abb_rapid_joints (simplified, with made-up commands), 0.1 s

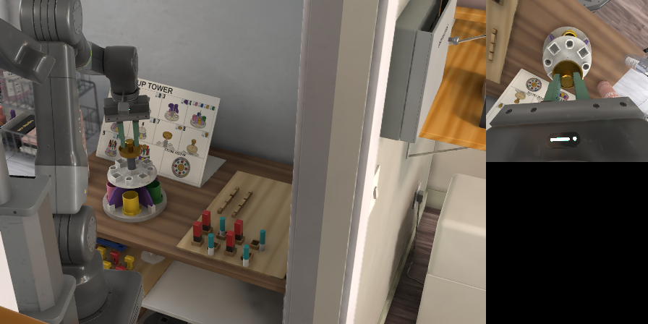R joints -4 25 95 0 60 168, 484 -36 198, 0 0 -100, -28 96 0, 23. Torso joints 381. Base. Camera -1002 -455 1126, 84 7 -55, 9 -100 1
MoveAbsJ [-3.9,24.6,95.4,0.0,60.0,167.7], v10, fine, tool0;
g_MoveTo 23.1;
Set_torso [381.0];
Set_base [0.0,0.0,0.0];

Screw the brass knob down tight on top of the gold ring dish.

MoveAbsJ [-3.9,25.0,95.9,0.0,59.1,168.0], v40, fine, tool0;
g_MoveTo 13.2;
